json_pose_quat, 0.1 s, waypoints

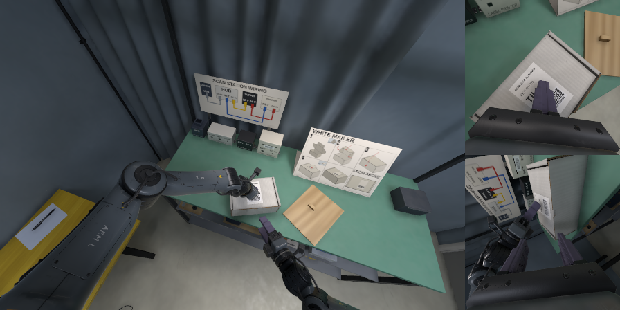R 408 -84 189, 78 52 -36, -37 -10 -93, 60. L 580 -39 130, 35 -36 -86, -71 -70 0, 0. Base. Camera 229 12 941, 55 9 -83, 17 -99 0
{"right": {"position": [0.408, -0.084, 0.189], "rotation": [0.513, -0.702, 0.433, -0.237], "gripper": 0.060}, "left": {"position": [0.580, -0.039, 0.130], "rotation": [0.101, 0.891, -0.372, 0.240], "gripper": 0.000}, "base": [0.000, 0.000, 0.000]}

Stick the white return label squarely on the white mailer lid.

{"right": {"position": [0.400, -0.085, 0.195], "rotation": [0.516, -0.700, 0.433, -0.237], "gripper": 0.059}, "left": {"position": [0.579, -0.039, 0.122]}}
